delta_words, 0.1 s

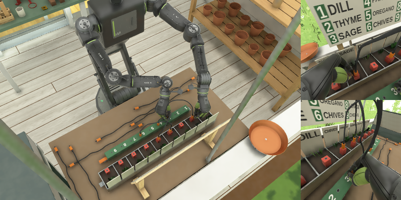R 139 1353 719, 35 90 -25, -58 0 -82, 0, tips 17 43 122, 18 51 124, 6 45 63, -10 43 56, -22 42 51. L 290 1309 716, -37 90 -21, -50 -1 86, 0, tips 8 -48 122, 17 -51 123, 6 -44 74, -10 -40 66, -21 -39 59. Base. Camera 2206, 2 85 53, 100 -3 0

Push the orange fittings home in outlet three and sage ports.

R left 1 down 1 near 1 tipaway 0 open 1t499487503i499512501m500500507r500498507l501497505 L left 1 down 2 near 1 tipaway 0 open 12t507521502i498483502m500500501r500500501l500500500 B500500500
